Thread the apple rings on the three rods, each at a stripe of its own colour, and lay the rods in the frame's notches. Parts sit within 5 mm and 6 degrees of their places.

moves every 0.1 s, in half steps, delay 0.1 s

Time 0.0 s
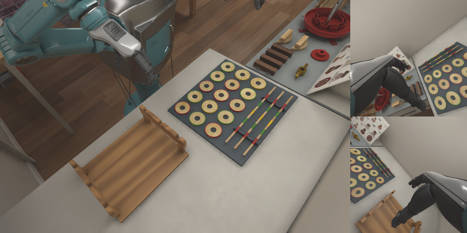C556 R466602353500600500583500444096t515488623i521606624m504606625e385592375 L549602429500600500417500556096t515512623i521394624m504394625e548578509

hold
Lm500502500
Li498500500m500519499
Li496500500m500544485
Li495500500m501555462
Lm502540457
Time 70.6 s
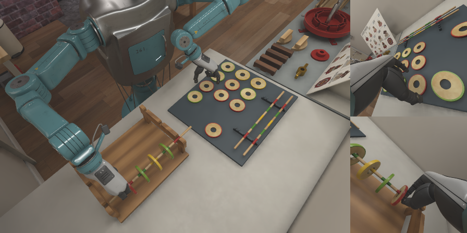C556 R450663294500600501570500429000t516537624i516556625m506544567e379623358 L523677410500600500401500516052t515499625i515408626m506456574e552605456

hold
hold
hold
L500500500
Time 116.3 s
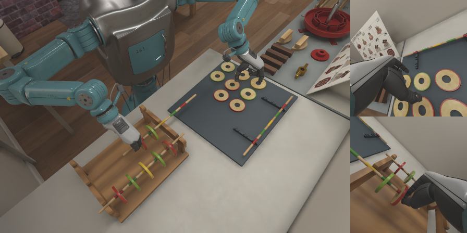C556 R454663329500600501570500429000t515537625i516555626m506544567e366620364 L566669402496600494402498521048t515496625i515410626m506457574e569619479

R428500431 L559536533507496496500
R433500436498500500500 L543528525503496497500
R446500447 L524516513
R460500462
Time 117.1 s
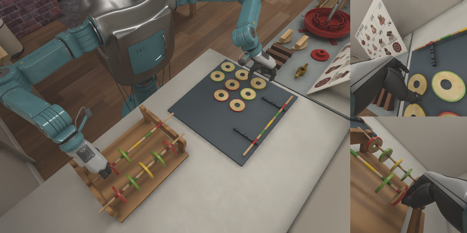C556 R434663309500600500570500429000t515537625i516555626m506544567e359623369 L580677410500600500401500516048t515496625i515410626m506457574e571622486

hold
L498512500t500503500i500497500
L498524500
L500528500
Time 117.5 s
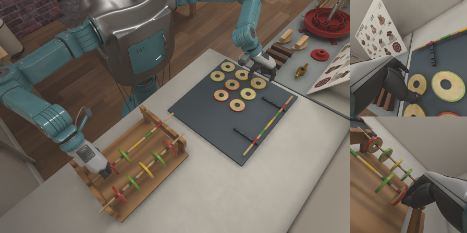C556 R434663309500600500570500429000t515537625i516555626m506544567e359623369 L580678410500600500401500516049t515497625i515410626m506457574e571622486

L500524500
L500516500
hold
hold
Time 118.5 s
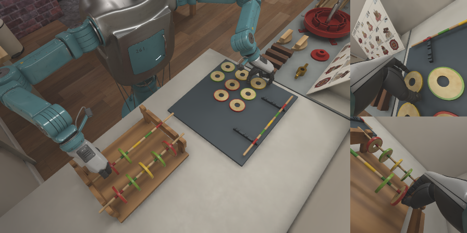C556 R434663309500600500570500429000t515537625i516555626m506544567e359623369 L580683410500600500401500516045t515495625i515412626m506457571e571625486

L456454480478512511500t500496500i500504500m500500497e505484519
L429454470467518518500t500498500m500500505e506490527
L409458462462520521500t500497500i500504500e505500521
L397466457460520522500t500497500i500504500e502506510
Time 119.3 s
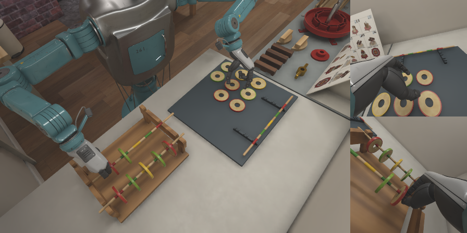C556 R434663309500600500570500429000t515537625i516555626m506544567e359623369 L551668396477591465408492538034t515488625i515420626m506457574e572624489

Lt500497500i500504500m500500499
L505500503502498500500t500505500i500493500m500500501
L518504508507496496500t500511500i500488500
L537506516515492492500t500513500i500485500
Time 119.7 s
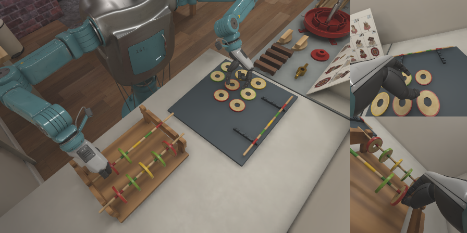C556 R434663309500600500570500429000t515537625i516555626m506544567e359623369 L551668397477591465408491537032t515486624i515422625m506457574e572624489

L555510524522488489500
L567512529525486486500
L573514532529486483500t500502500
L573514532531484482500e498488490
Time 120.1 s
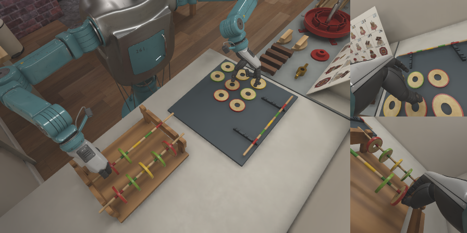C556 R434663309500600500570500429000t515537625i516555626m506544567e359623369 L562671402486596477405493529051t515498624i515408626m506457574e572623489

L570514529529484485500e494484485
L559516525524488488500
L539522517516492490500
L521526509509496494500
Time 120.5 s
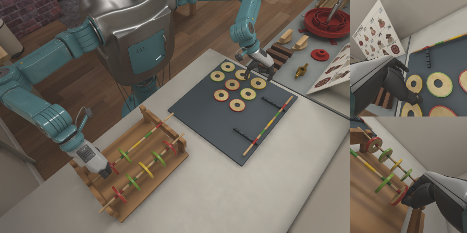C556 R434663309500600500570500429000t515537625i516555626m506544567e359623369 L577674409498600496402499518052t515499624i515407626m506457574e571620487

L509514504
hold
hold
L500500498
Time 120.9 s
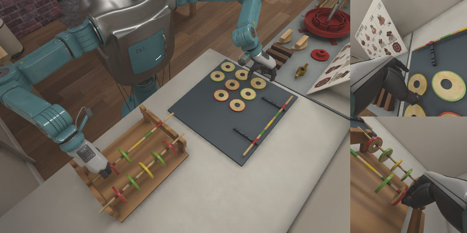C556 R434663309500600500570500429000t515537625i516555626m506544567e359623369 L580677410501600500401501516052t515499624i515407626m506457574e571622486

hold
L500504500
L498516500
L498526500
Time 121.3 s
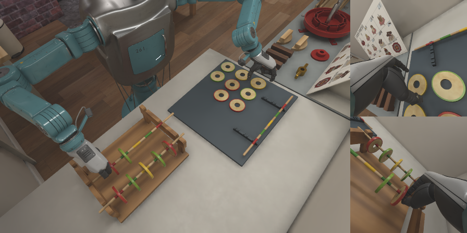C556 R434663309500600500570500429000t515537625i516555626m506544567e359623369 L580677410501600500401501517052t515499624i515407626m506457574e571622486

L500528498
L500522500
L500512500
hold
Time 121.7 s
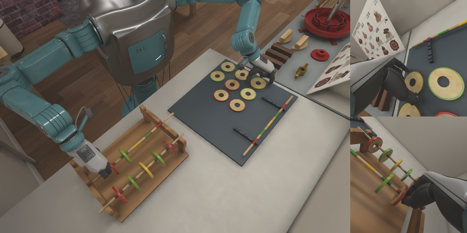C556 R434663309500600500570500429000t515537625i516555626m506544567e359623369 L580683410501600500401501516052t515499624i515407626m506457574e571624485

hold
Lt500499500i500501500
Lt500493500i500507500
L500500500500498500500t500488500i500512500
Lt500489500i500511500
Lt500499500i500501500
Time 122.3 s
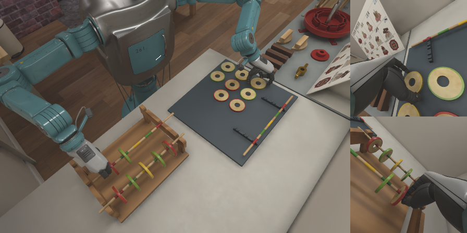C556 R434663309500600500570500429000t515537625i516555626m506544567e359623369 L580683410500600500401501516044t515494625i515414626m506457574e571625485

Lt501497500i501503500m500500497
L500500500
L493486497498502500500t500495500i500505500m500500497
L486466493493504504500t500495500i500505500m500500497
L461454483482510510500t500495500m500500497
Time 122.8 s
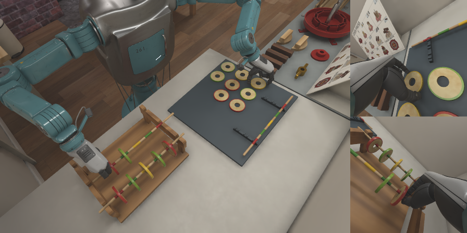C556 R434663309500600500570500429000t515537625i516555626m506544567e359623369 L579682410500600499401500516042t515492624i516415625m506456572e571624485

L434452472469516518500i500505500m500500497e506488525
L413458463461520519500m500500497e506494523
L399462456458522522500t500495500e503504514
L392472452460522522500e499510496
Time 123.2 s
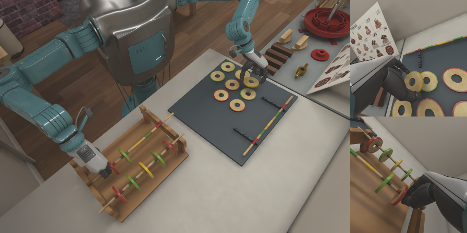C556 R434663309500600500570500429000t515537625i516555626m506544567e359623369 L566672404489597480404495527041t515492624i515416625m506456568e572622489

L390482450464520521500e498518482
L387488447463520519500e495524472
L389492448463520519500e492530467
L389490448463520519500e489534462
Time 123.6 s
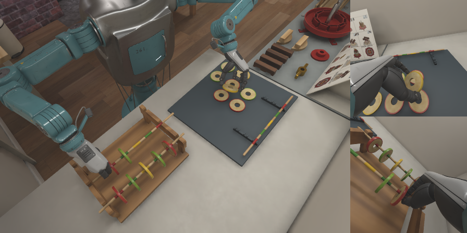C556 R434663309500600500570500429000t515537625i516555626m506544567e359623369 L542667392471586457410491543041t515492624i515416625m506456567e571626486

L389490448464518521500e485540454
L389490446464518521500e480546449
L389490446463520519500e473554447
L393490449465518518500e467560448
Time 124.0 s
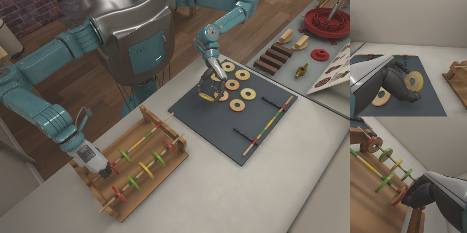C556 R434663309500600500570500429000t515537625i516555626m506544567e359623369 L518664380453567442419492558041t515492624i515416625m506456567e568634477

L402494451467516518500e464562451
L424502456471514515500e467560463
L448510463476512512500
L472508478485508508500
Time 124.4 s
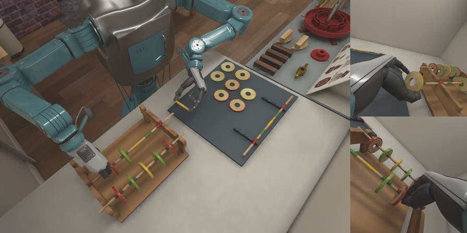C556 R434663309500600500570500429000t515537625i516555626m506544567e359623369 L496662369438545436427498569041t515492624i515416625m506456567e561646466

L490504492
hold
hold
L502500500
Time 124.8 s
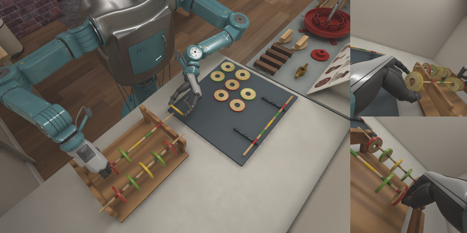C556 R434663309500600500570500429000t515537625i516555626m506544567e359623369 L493663366434539435430500571041t515492624i515416625m506456567e558651465

hold
L497500495498500500500
L484502485493500506500
L474502477490500511500
L471504472489500513500
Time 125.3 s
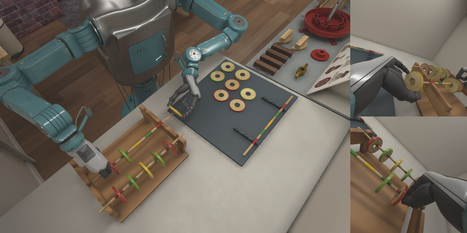C556 R434663309500600500570500429000t515537625i516555626m506544567e359623369 L491663364433535434430500571041t515492624i515416625m506456567e557653464

L474500475490500511500e473526482
L479492482e482506484
R500492500 L487482489e490490484
R498478500 L492472494e497482486
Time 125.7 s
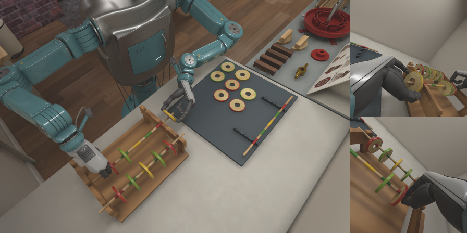C556 R434663309500600500570500429000t515537625i516555626m506544567e359623369 L485662359431528433430500571041t515492624i515416625m506456567e552658460

R500464500 L496464493e502472483
R502454500 L492452492503500495500
R500454500 L487452487508500490500
R500470500 L474464477515500484500
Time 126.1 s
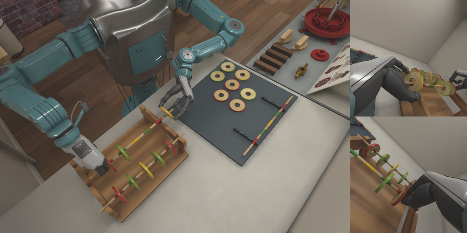C556 R434655309500600500570500429000t515537625i516555626m506544567e360622368 L484654357432530433430500571041t515492624i515416625m506456567e552652456

R500486500 L463482464518500481500e462434445
L449494450515500486500e445450441
R500506498 L446504447510500491500e438474447
R500524500 L455522457506500492500e445494460
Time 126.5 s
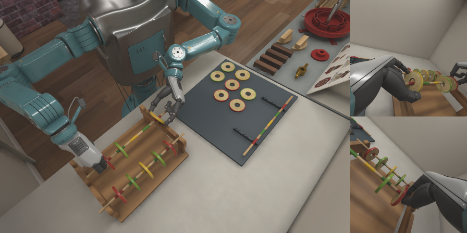C556 R434652309500600500570500429000t515537625i516555626m506544567e360620368 L475651349436545437430500571041t515492624i515416625m506456567e544640446

R500540500 L468538471506500492500e459504473
R498550500 L481548482506500492500e471510482
R500546500 L487544489510500489500
R500526500 L488530493516500482500
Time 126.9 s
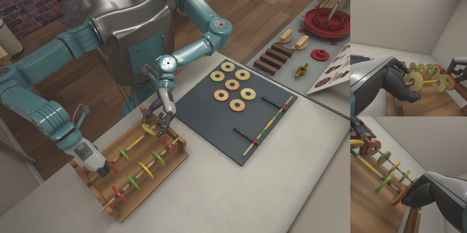C556 R434661309500600500570500429000t515537625i516555626m506544567e359623368 L469660343439552440430500571041t515492624i515416625m506456567e535640439

R500508500 L491514496518498481500
L496504499512498489500
R500502500
hold
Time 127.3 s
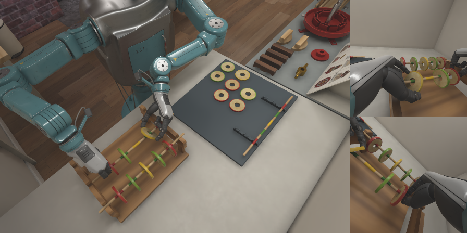C556 R434663309500600500570500429000t515537625i516555626m506544567e359623369 L468663343445563445429500571041t515492624i515416625m506456567e530636436

L500500500
hold
Lt500497500i500503500
Lt500499500i500501500
Lt500501500i500499500
Lt500502500i500498500
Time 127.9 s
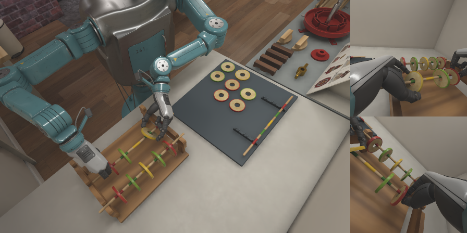C556 R434663309500600500570500429000t515537625i516555626m506544567e359624369 L468663343445563445429500571041t515492624i515416625m506456567e530636436

Lt500502500i500498500
Lt500504500i500496500m500500501
Lt500503500i500496500m500500504
Lm500500506
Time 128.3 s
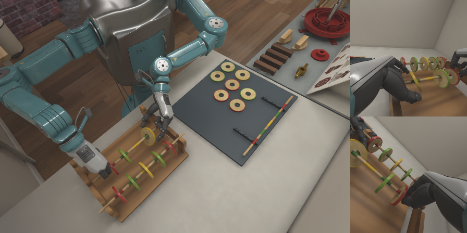C556 R434663309500600500570500429000t515537625i516555626m506544567e359624369 L468663343445563445429500571045t514495624i515413625m506456567e530636436

Lt501501500m500500505
Lm500500503
L503492503m500500502
L508474508503498497500
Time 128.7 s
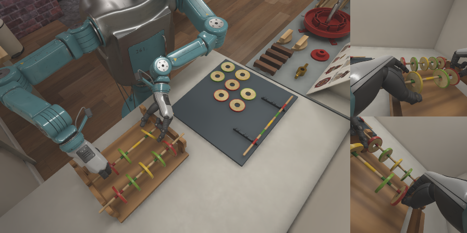C556 R434663309500600500570500429000t515537625i516555626m506544567e359624369 L468663343445563445429500571048t515497624i515410625m506457573e530636436

R506498507 L521458518507494496500e514460505
R519498520 L537446528513490495500e523446511
R535500535 L556446538517484494500e531436517
R550500548 L577462546520480491500e539440524
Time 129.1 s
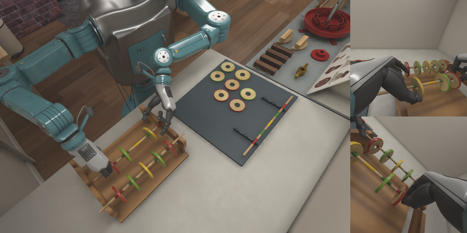C556 R436663311500600500570500429000t515537625i516555626m506544567e359623368 L473655346449567446426498568048t515497624i515410625m506457574e533629437

R558498556 L587478547524480490500e539452528
R556498555 L594486548526480490500e538464530
R546500547 L592494548526478490500e534472529
R533500533 L591510546524478488500e534484529
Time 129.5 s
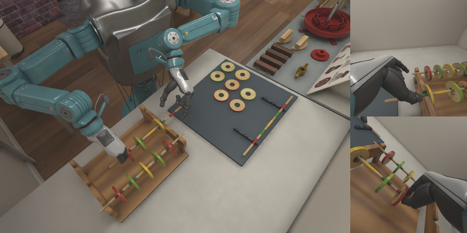C556 R447663322500600500570500429000t515537625i516555626m506544567e362622366 L491649356461578452417493555048t515497624i515410625m506457574e542618443

R522500522502498500500 L591524546524480488500e534492529
R513500513 L591530544524480490500e532494529
R508500506 L587530545524478490500e527496527
R502500501 L587530545524478490500e525488529
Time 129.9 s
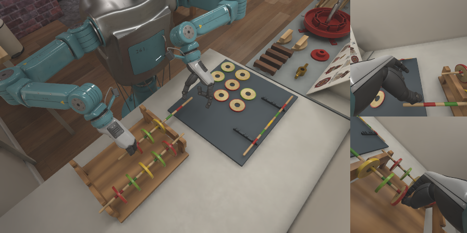C556 R452663327500600500570500429000t515537625i516555626m506544567e365621365 L511654367474588461409491541048t515497624i515410625m506457574e549616450

R500500498 L589532545524480490500e522490526
R495500497 L591530544524480490500e522496526
R489500490 L589532545524480490500e522504526
R482498484 L589530545522480489500e520504524
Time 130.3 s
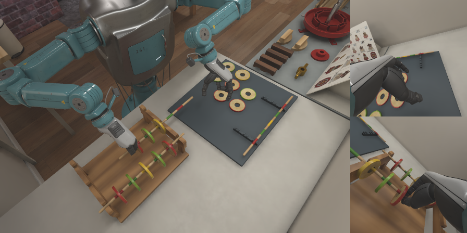C556 R452663327500600500571500429000t515537625i516555626m506544567e365621365 L530660377486596474403492524048t515497624i515410625m506457574e554615456

R474500475 L589532545524478488500e517506521
R463500464 L591532544524478490500e514506517
R454500453 L586536541520480491500e514510517
R446498445 L579540539517486492500
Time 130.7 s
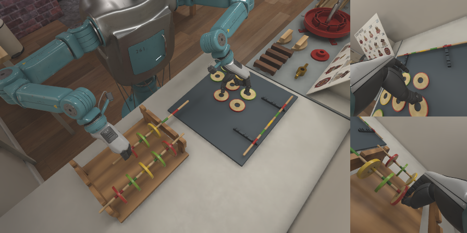C556 R447663322500600501571500429000t515537625i516555626m506544567e362622366 L550667387496599490400496508048t515497624i515410625m506457574e558616460

R444500447 L568540533513490495500
R454502455 L549536525507494496500
R468500469 L533526517503496497500
R484500485498502500500 L514512507
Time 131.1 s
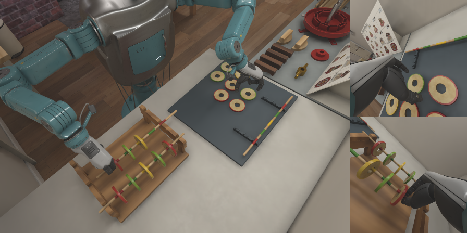C556 R436663311500600501571500429000t515537625i516555626m506544567e359623368 L564676395500600499400500499049t515497624i515410625m506457574e562620464

hold
L500500500
L500500500
hold
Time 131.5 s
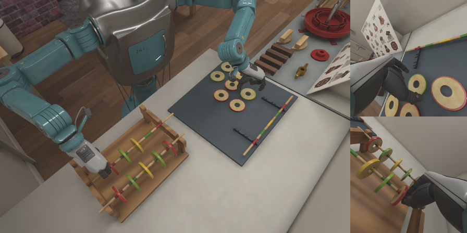C556 R434663309500600500570500429000t515537625i516555626m506544567e359624369 L566677396501600500400501499049t515497624i515410625m506457574e562621465

hold
L500512500t500502500i500497500
L500522500
L500528500t500502500
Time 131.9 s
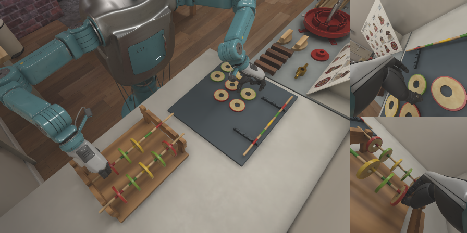C556 R434663309500600500570500429000t515537625i516555626m506544567e359624369 L566678396501600500400501499049t515497624i515409626m506457574e562621465

L500524500
L500516500
hold
L500500500
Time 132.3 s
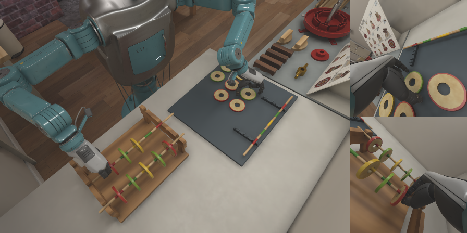C556 R434663309500600500570500429000t515537625i516555626m506544567e359624369 L566683396501600500400501499052t515499624i515407626m506457574e562624465

hold
hold
hold
Lt500495500i500504500
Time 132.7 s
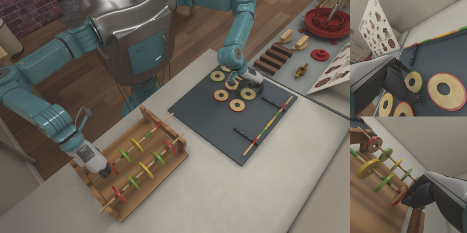C556 R434663309500600500570500429000t515537625i516555626m506544567e359624369 L566683396501600500400501499052t515499624i515407626m506457574e562624465

Lt500490500i500510500
Lt500488500i500511500
Lt500499500i500501500
Lt500496500i501503500m500500498
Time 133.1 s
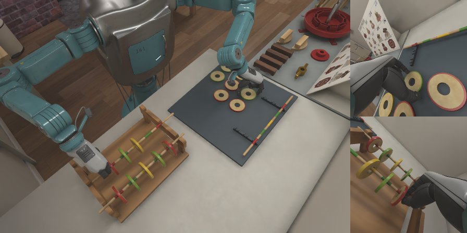C556 R434663309500600500570500429000t515537625i516555626m506544567e359624369 L566683396501600500400501499041t515492624i515415626m506457574e562624465

Lm500500497
L496492499t500495500i500505500m500500497
L491474498497504503500t500495500i500505500m500500497e501478504
L478458493487510505500m500500497e508474517
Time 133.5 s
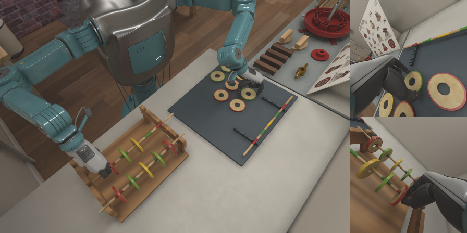C556 R434663309500600500570500429000t515537625i516555626m506544567e359624369 L566682396501600500400501499041t515491624i515415625m506457571e562623465

R500498500 L456452488474518510500t500495500m500500497
L434456481463524517500i500505500m500500497
L415460473455528519500m500499498
L402468470453530519500
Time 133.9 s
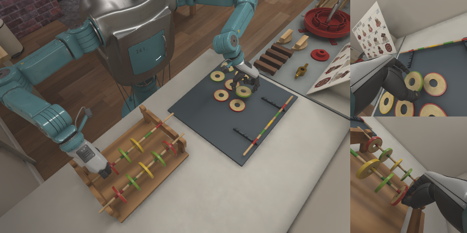C556 R434663309500600500570500429000t515537625i516555626m506544567e359624369 L557673393492598483401494511040t515491624i515416625m506456568e565620471

L393476464454530521500e508518515
L388484461454530521500e502524501
L384486460452530522500e498536492
L384488460452530522500e494548485
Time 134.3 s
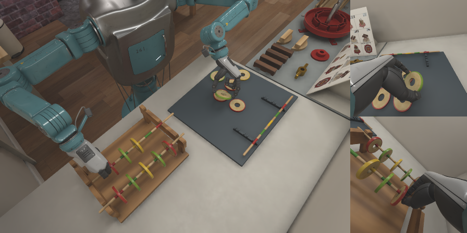C556 R434663309500600500570500429000t515537625i516555626m506544567e359624369 L534667384472585455407489536040t515491625i515416625m506456566e567624474

L383488458454530521500e489554478
L387488459453530519500e481562474
L394492459455528519500e477568473
L411498462461526517500
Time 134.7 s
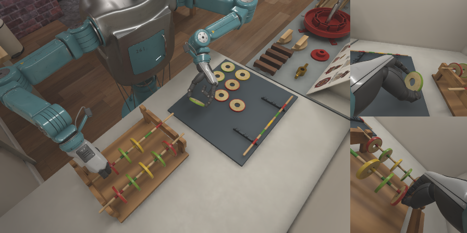C556 R434663309500600500570500429000t515537625i516555626m506544567e359624369 L508663374449560438419492559040t515491625i515416625m506456566e564635469

L438506463470520513500
L466510471481512509500
L486508485491504504500
hold
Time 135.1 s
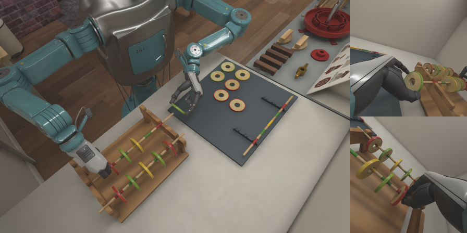C556 R434663309500600500570500429000t515537625i516555626m506544567e359624369 L493663367435540436430499571040t515491625i515416625m506456566e559647465

hold
Lt501495500
hold
L500500498
